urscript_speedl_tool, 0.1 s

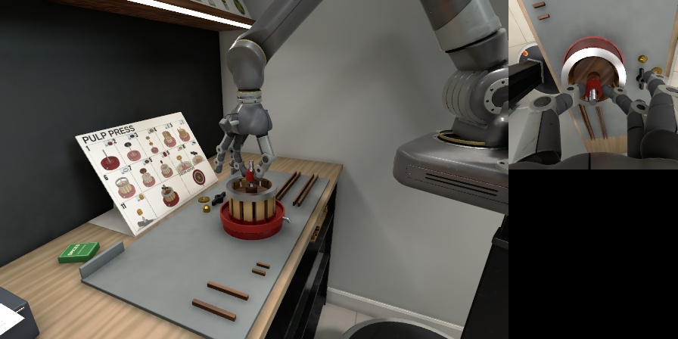R -12 261 686, 0 100 0, -77 0 64, 25, tips 0 -24 176, 30 94 176, 0 24 177, -30 95 176. Base. Camera 429, -1 35 94, 100 2 0

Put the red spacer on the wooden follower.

speedl(in_tool([-0.003, -0.002, 0.052, 0.00, 0.00, 0.00]), a=5)
rq_move(239)
set_thumb([0.000, 0.000, 0.000])
set_index([0.000, 0.000, 0.000])
set_middle([0.000, 0.000, 0.000])
set_ring([0.000, 0.000, 0.000])
set_base([0.000, 0.000, 0.00])
